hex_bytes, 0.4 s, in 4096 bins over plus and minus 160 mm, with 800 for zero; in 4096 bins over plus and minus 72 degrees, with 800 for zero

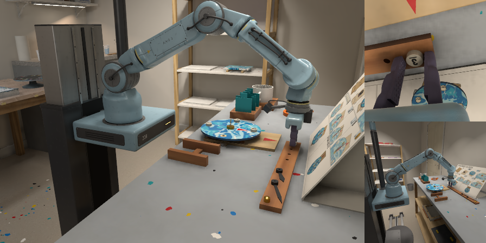R 341 338 870, 0 100 0, 44 0 90, 27. Base. Camera 364, 0 30 95, 100 1 0

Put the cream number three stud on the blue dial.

8067ED8198008008009F2800800800
